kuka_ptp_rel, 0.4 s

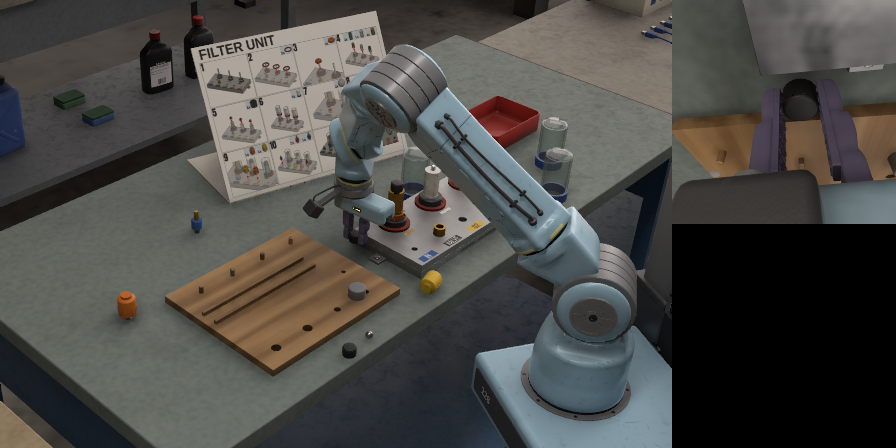R joints 31 45 -45 109 32 52 29, 290 -430 887, 0 0 -100, -59 81 0, 20. Torso joints 512. Base. Camera 802 1040 1918, -26 -80 -55, -96 29 4

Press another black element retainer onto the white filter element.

PTP_REL {A1 2.32, A2 -9.09, A3 -1.96, A4 -3.40, A5 -15.00, A6 9.11, A7 -8.68}
GRIP(12.3)
